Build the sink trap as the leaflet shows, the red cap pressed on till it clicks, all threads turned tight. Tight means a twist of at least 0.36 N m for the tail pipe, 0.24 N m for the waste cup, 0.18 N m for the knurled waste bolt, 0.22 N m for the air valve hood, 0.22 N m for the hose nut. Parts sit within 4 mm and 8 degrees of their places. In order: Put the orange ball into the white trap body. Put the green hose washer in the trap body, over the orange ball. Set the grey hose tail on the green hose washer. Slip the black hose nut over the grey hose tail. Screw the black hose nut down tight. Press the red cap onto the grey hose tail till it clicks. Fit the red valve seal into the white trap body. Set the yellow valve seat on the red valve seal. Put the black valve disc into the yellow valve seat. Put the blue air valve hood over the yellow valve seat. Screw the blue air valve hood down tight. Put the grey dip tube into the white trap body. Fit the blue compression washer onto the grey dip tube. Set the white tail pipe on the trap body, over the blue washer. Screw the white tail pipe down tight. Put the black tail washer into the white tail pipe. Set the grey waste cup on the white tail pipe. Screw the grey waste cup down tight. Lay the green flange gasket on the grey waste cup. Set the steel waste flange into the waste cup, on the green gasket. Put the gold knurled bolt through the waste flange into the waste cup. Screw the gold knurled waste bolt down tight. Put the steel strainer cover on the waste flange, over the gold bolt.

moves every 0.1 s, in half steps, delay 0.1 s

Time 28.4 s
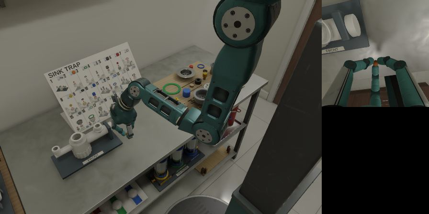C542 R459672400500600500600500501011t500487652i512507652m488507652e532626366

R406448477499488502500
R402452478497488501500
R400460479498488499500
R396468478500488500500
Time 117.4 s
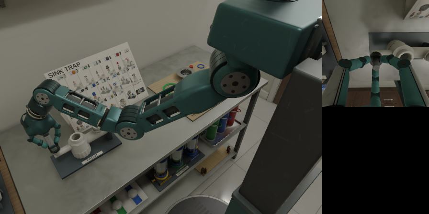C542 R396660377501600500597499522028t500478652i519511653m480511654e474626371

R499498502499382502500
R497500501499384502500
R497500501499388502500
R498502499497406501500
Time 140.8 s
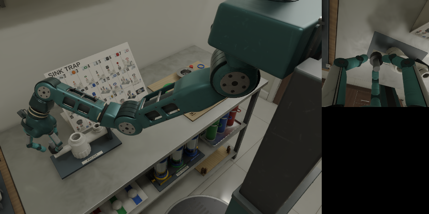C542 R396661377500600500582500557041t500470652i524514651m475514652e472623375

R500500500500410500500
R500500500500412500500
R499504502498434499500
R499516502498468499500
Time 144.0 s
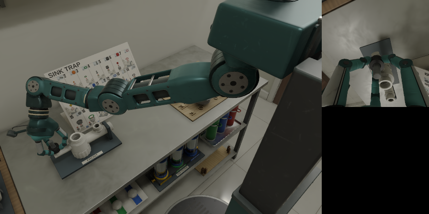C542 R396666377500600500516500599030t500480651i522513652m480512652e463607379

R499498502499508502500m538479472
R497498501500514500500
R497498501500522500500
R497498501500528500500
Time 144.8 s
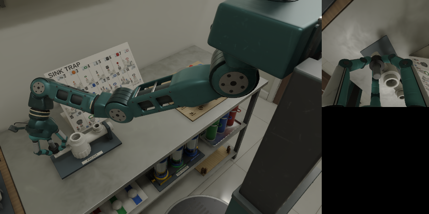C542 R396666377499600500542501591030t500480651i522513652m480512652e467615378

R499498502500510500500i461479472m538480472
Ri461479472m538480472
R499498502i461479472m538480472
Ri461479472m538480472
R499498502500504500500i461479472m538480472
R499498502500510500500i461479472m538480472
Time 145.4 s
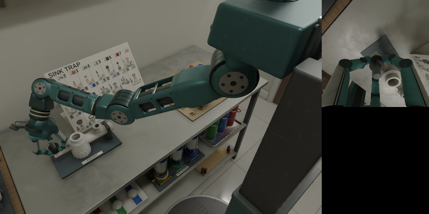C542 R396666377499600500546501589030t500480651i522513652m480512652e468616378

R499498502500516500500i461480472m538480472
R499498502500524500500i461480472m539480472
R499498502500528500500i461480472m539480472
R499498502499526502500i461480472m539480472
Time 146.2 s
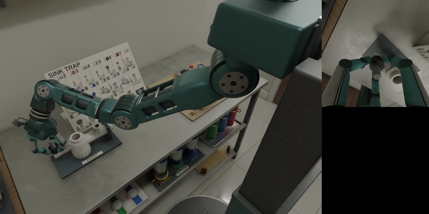C542 R396666377499600500564501577030t500480651i522513652m479512652e471621377

Ri461481472m539481472
R499498502500504500500i461481472m539481472
R499498502500510500500i461481472m539481471
R501498503500516500500i461481472m539481472
R499498502500522500500i461481472m539481472
R499498502500528500500i461481472m539481472
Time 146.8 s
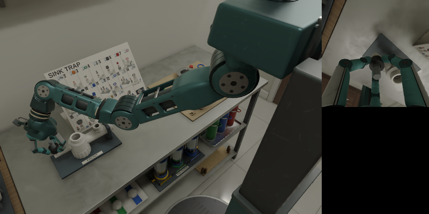C542 R396666377500600500567500574030t500480651i522513652m479512652e471621376

R500498500500530500500i461481472m540481472
R500498500500530500500i461481472m540481472
R500498500499524502500i461482472m540481472
R500498500501518503500i461482472m540481471
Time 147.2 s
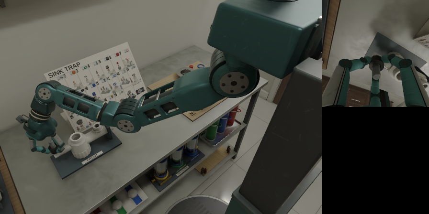C542 R396666377500600500579500561029t500480651i522512652m479512652e472623375

Ri461482472m540481471
R500498500500506500500i461482472m540481471
Ri461482472m540481471
Ri461482472m540481471
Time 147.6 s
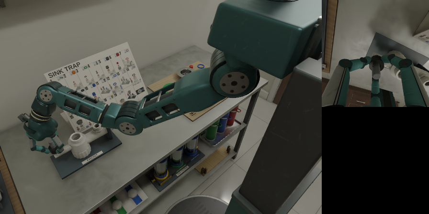C542 R396666377499600500583501556029t500480651i522512652m479512652e473625374

Ri461482472m540481471
Ri461482472m540481471
Rt500526485i460482472m540481471
Ri460482472m540481471
R500496500i460482472m540481471
Ri460482472m540481471
Ri460482472m540481471
Rt500525486i463481474m538481473
Rt500513494i479491490m521490490
Rt500499500i499500500m501500500
Ri501500500m499500500
Rt500499500i501501500m499500500
Rt500499499i501501499m499500499
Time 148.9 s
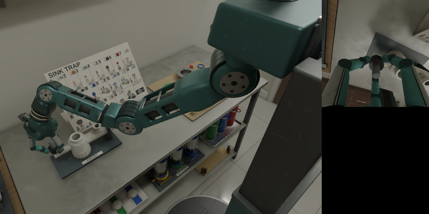C542 R395665377499600500584501555034t500478652i523513653m477513653e473625374

Rt500497499i502501499m499501499
Rt500497500i503502500m498501499
Ri502501500
Rt500497501i501500500
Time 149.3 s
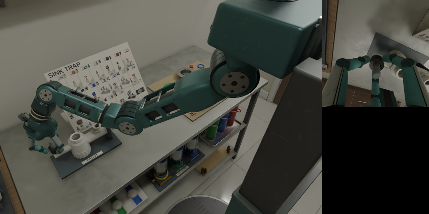C542 R395665377499600500584501554039t500475651i526515652m475514652e473625374

Rt500497500
Rt500497500
Rt500498500
Rt500498501
Rt500499501
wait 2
R500480500
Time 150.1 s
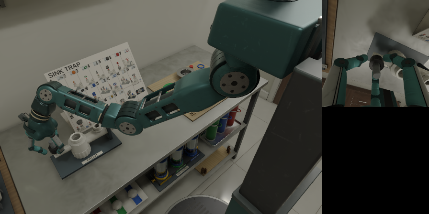C542 R395665377499600500584501554043t500470653i526515652m475515652e473625374

R500458500
R499440502
R500436500
R500440500
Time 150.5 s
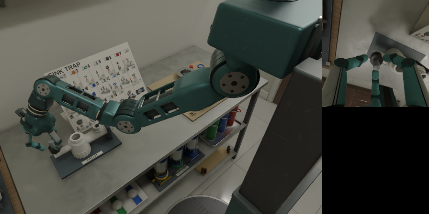C542 R395658377499600500584501554043t500470653i526515652m475515652e472623375

R500454500
R500474500
hold
hold
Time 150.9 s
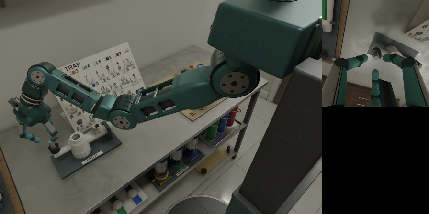C542 R395648377499600500584501554043t500470653i526515652m475515652e469619375

hold
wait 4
B500500498
B499500494
B499500486
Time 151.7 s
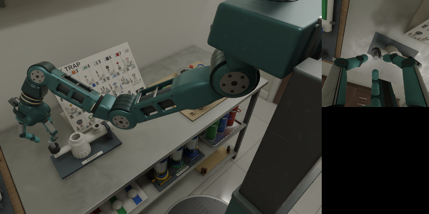C542 R395648377499600500584501554043t500470653i526515652m475515652e469619375

B498500478
R501500503 B498500471
B497500465
R501500503 B496500458
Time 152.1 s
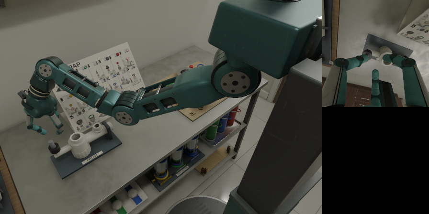C542 R399648388499600500588501548043t500470653i526515652m475515652e471619379

R501500503500502500500 B495500452
B495500446
B495500441
B495500435
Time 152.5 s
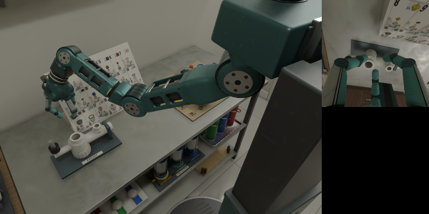C542 R408648408499600500594501534043t500470653i526515652m475515652e478619389

B494500431
B493500427
R502500501 B493501423
B493501419
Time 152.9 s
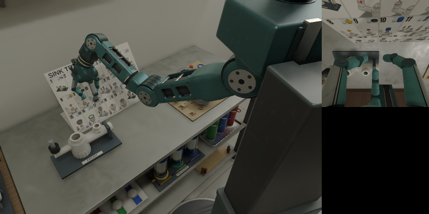C542 R425648435499600500599501513043t500470653i526515652m475515652e490619401

B493501418
B492501416
B492501415
B492501415
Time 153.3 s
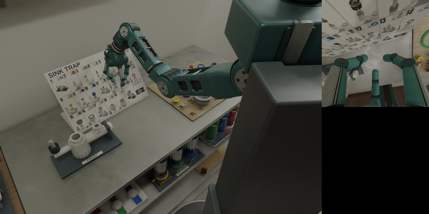C542 R453648461499600500599501488043t500470653i526515652m475515652e507619412

B493501415
B493501416
B493501417
B492501419
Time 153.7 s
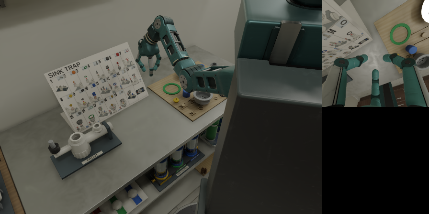C542 R487648480500600501593501464043t500470653i526515652m475515652e527619419

B493501421
B493501425
B494501428
B494501433
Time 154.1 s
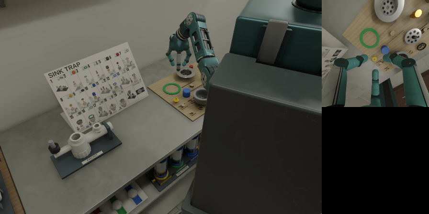C542 R521648488500600501582501443043t500470653i526515652m475515652e546619420

B495501438
B495501443
R498500499 B496500448
B496500454
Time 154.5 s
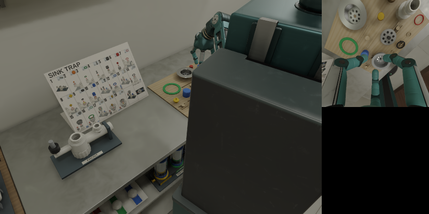C542 R549648490500600501571501429043t500470653i526515652m475515652e562619418

B496500460
B497500467
R498498499 B498500474
B499500481
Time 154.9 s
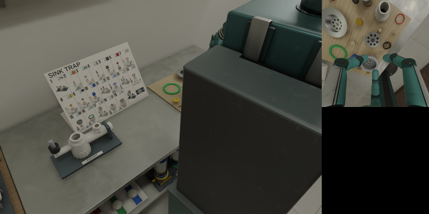C542 R566648488500600501562501422043t500470653i526515652m475515652e571619415

R497500501 B499500488
B500500494
B506500496
B517500493
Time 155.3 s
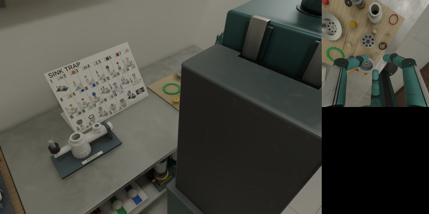C542 R570648487500600501560501420043t500470653i526515652m475515652e574619414

B529500488
B539500481
B549499477
B557499473
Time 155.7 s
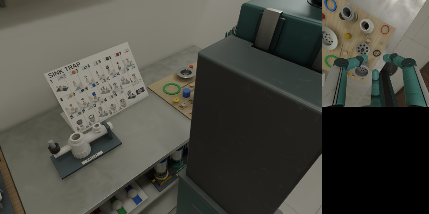C542 R585648496500600501557501418043t500470653i526515652m475515652e584619420

B562498473
B565498471
B566498472
R503500499 B566498473
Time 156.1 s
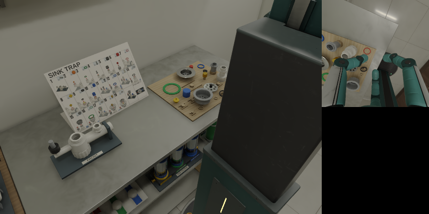C542 R620648510500600501550501413043t500470653i526515652m475515652e611619434

B563498474
B557498476
B550499480
B541499484
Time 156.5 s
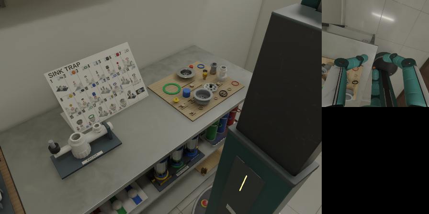C542 R654648522500600501543501410043t500470653i526515652m475515652e640619447

R492496497 B530499488
B518500492
R494496498 B507500499
B502500506
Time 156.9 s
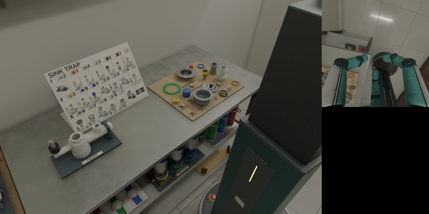C542 R668648526500600501540501408043t500470653i526515652m475515652e655619453

B503500514
B506500523
R501504503500498500500 B508500532
B510500541
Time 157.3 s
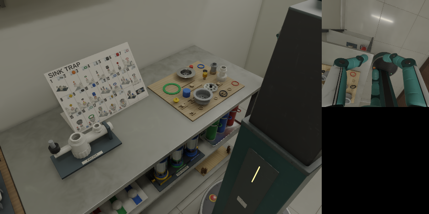C542 R662647529500600501544501410043t500470653i526515652m475515652e653619455

B512500548
R496498501 B514500556
B516501562
B517501568
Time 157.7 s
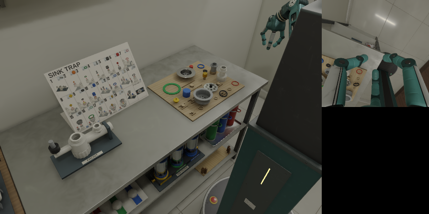C542 R642648537500600501558501418043t500470653i526515652m475515652e646619462

B518501572
B519501576
B521501580
R498500499 B521501583
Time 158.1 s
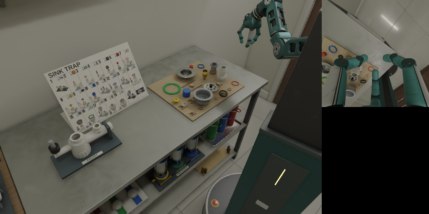C542 R613648545500600501574501433043t500470653i526515652m475515652e633619472

B521502585
B521502586
B521502583
B521502580
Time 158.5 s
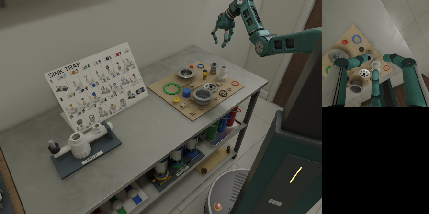C542 R578648545500600501589501453043t500470653i526515652m475515652e615619479

B520502578
B519501574
B517501569
B516501563
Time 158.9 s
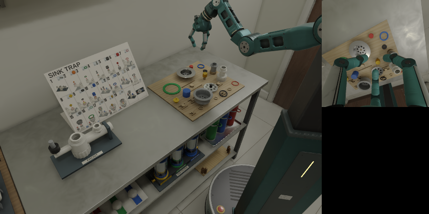C542 R547648537500600501597501475043t500470653i526515652m475515652e598619482

B515501558
B513501550
R502500501 B511501543
R502498501 B509501534
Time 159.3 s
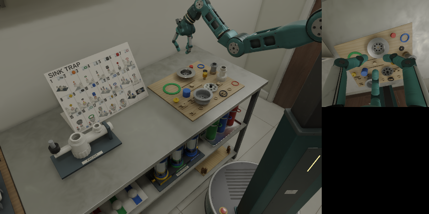C542 R526648528499600501600501491043t500470653i526515652m475515652e585619481

R502498501 B507501526
B504500517
R504500501 B502500508
hold
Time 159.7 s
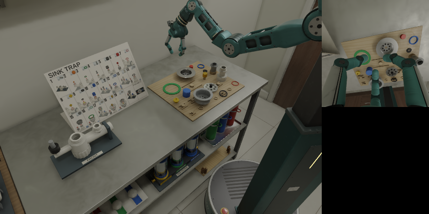C542 R518648523499600501600501498043t500470653i526515652m475515652e579619480

hold
hold
hold
R511512512500502500500t500504500i497499500m503499500
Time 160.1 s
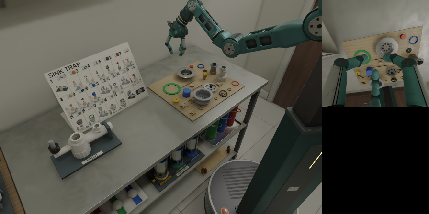C542 R518648523499600501600501498043t500470653i526515652m475515652e579619480

R521524526500506500500t500505500i497498500m504498500
R531534538500508500500t500505500i497498501
R537540546500510500500t500503500i497498500m504498500
R543550553500510500500i499500500m501500500
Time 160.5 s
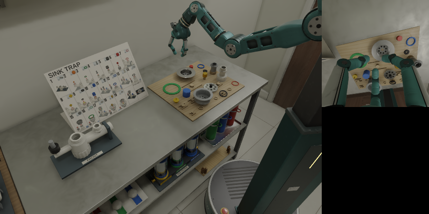C542 R523653529499600501600501494035t500476653i523513653m478513652e581620482

R547558556500510500500t500506498i493496497m506496498
R547566556500508500500t500501500i498499500m501499500
R546570551500508500500t500503499i496498499m503498499
R540566543500508500500t500497501i501501501m498501501
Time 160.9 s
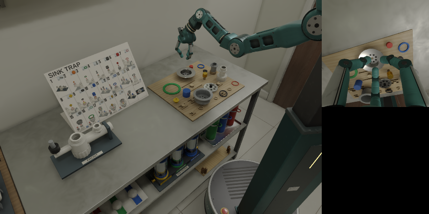C542 R533666541500600500599500487027t500479652i519511651m481511651e588622486

R535560535500506500500
R528550529500506500500t500498501
R524542523
R516530516502504501500
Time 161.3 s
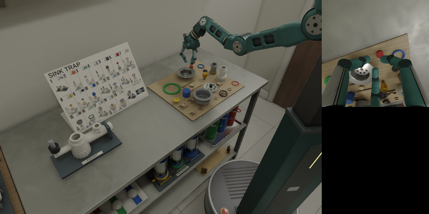C542 R540679548500600499598500482029t500477653i520511652m480511652e592622489

R508522507
R503512503
hold
hold
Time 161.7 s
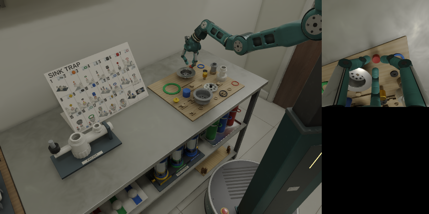C542 R542683550500600500598500481030t500477653i520511652m480512652e593622490

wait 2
R503506497499500497500
R503512497
R503516499
R501516498
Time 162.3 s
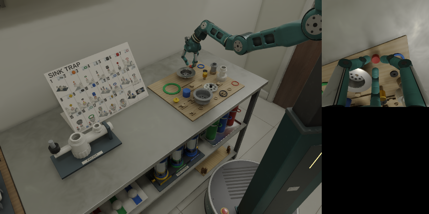C542 R542684549501600500598499481030t500477653i520511652m480512652e593621490

R500516500
R500512500
R500510500
R500508500
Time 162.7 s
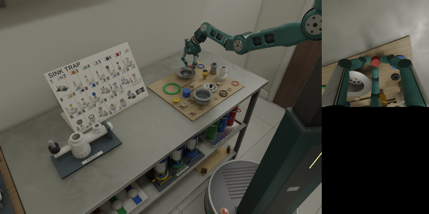C542 R542687549501600500598499481030t500477653i520511652m480512652e593621490

hold
hold
hold
Rt500506500i497498501m504498501
hold
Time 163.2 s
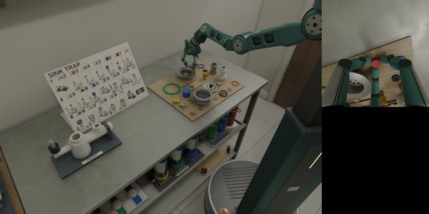C542 R542688549501600500598499481029t500477653i520511652m480512652e593621490

Rt500506500i496498500m504498500
Rt500506500i495497500m505497500
Rt500501499i499499499m505497499
Rt500503498i496497498m504497498
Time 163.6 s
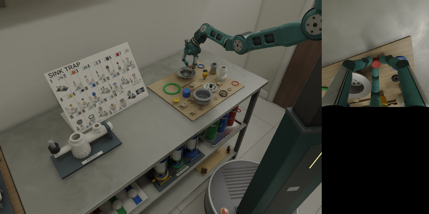C542 R542688549501600500598499481020t500484654i517510653m484509654e593621490

Rt500507496i490494495m509495495
Rt500509496i489493494m510494494
hold
Ri490494495
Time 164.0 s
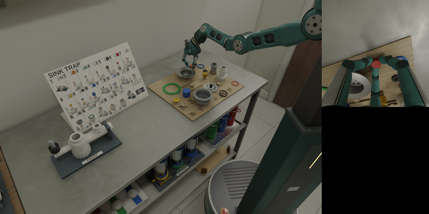C542 R542688549501600500598499481018t500484652i516509652m485509653e593621490

hold
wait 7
R500484500
R500468500
R500450500
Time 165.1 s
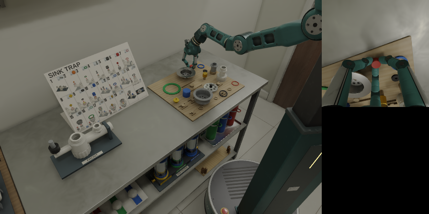C542 R542687549501600500598499481018t500484652i516509652m485509652e593621490

R500438500
R500422500
R502412501
R500402500
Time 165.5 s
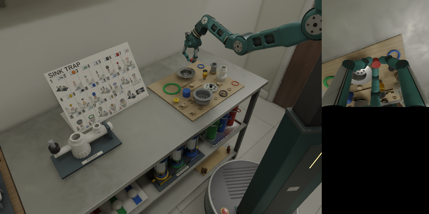C542 R542674549500600500598500481018t500484652i516509652m485509652e593622490

R500402500t500510496i489492494m511493494
R500410500i488492493m512493493
R500422500t500510495i487491493m513492493
R500438500t500511495i487491493
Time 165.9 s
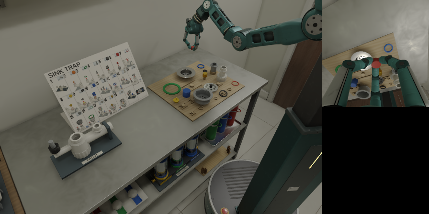C542 R542654549500600500598500481018t500484652i516509652m485509652e592617492

R500452500i487491493
R500472500t500507496i491493495m509494495
Ri491493495
Ri491493495
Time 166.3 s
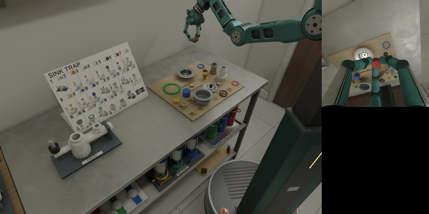C542 R542643549501600500598499481018t500484652i516509652m485509652e590612494

Rt500508497i491493495
hold
B493500502
Ri491493495 B481500504
